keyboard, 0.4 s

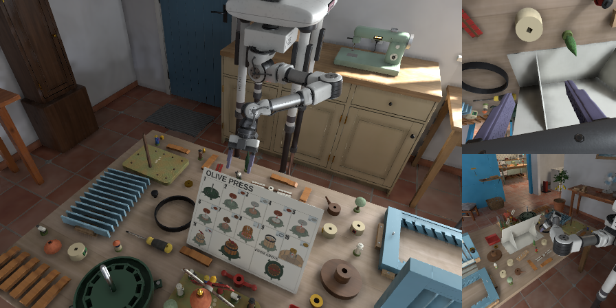R 44 786 852, -19 82 -54, 95 1 -32, 72. Base. Camera 972, 1 64 77, 100 -2 0

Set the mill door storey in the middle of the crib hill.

> f94
